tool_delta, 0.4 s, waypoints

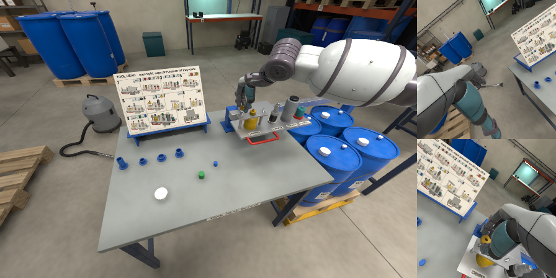R 151 360 579, -2 100 4, -28 -4 96, 21, tips 21 37 153, 33 79 154, 8 78 154. L -648 212 267, 0 100 1, 25 1 -97, 119, tips 21 14 152, 30 -130 154, 6 -130 154. Base. Head -14 44. Camera 646, 0 69 72, 100 0 0

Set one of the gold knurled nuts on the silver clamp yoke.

R500500514499499500485t501510498i499495499m501495498 L500500500t500500500 B500500500
